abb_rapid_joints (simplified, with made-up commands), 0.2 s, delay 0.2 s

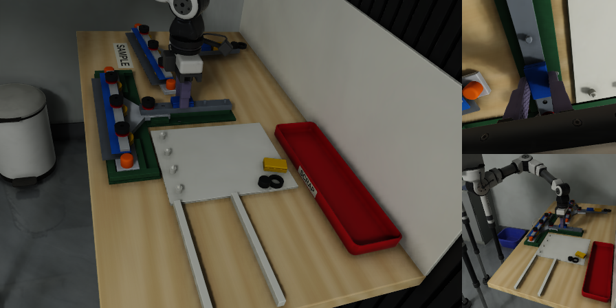R joints -69 101 106 106 83 71 -36, 699 151 42, 0 -2 -100, 3 -100 2, 27. Torso joints 640. Base. Camera 512 -601 536, 31 71 -64, 95 -29 15
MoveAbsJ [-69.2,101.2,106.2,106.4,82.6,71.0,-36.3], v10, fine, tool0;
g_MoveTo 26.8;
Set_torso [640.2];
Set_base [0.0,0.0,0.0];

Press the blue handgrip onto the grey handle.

MoveAbsJ [-68.5,99.8,107.8,105.6,83.9,70.0,-36.3], v40, fine, tool0;
g_MoveTo 16.5;
Set_torso [639.2];
Set_base [-0.2,0.1,0.0];
